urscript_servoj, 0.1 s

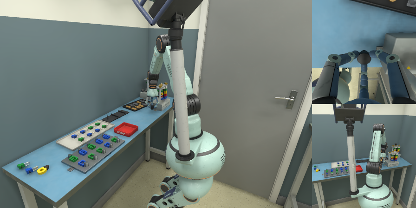R joints 40 21 112 9 40 74, 330 -292 60, 1 -1 -100, -50 -86 1, 29, tips 0 -22 146, 20 12 146, -20 12 147. Torso joints 244. Base. Camera -291 897 597, 41 -84 -36, -89 -45 3
servoj([0.6980, 0.3618, 1.9510, 0.1559, 0.6932, 1.2897])
rq_move(202)
set_thumb([0.000, -0.022, 0.146])
set_index([0.020, 0.012, 0.146])
set_middle([-0.020, 0.012, 0.147])
set_torso([0.244])
set_base([0.000, 0.000, 0.0000])

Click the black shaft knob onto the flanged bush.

servoj([0.7113, 0.2883, 1.9030, 0.1360, 0.8213, 1.3032])
rq_move(229)
set_thumb([0.000, -0.010, 0.142])
set_index([0.006, 0.003, 0.139])
set_middle([-0.004, 0.002, 0.139])
set_base([0.000, 0.000, -0.0001])
